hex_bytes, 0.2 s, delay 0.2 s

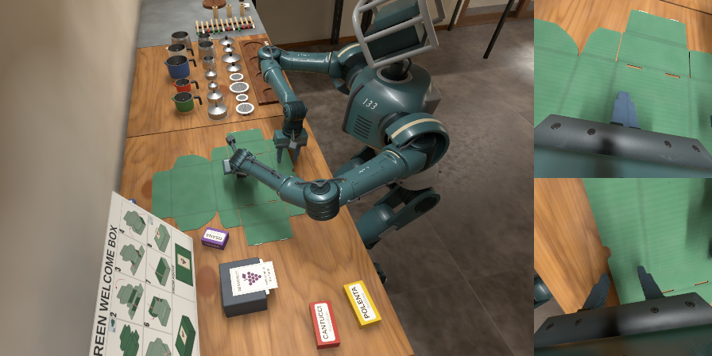R 52 873 915, -10 99 -2, -97 -10 -22, 50. L -126 887 885, -15 77 62, 98 3 20, 0. Base. Camera 1685, -2 73 68, 100 2 0

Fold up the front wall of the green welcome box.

7F78997E48008008008CA800800800800800800FFF800800800
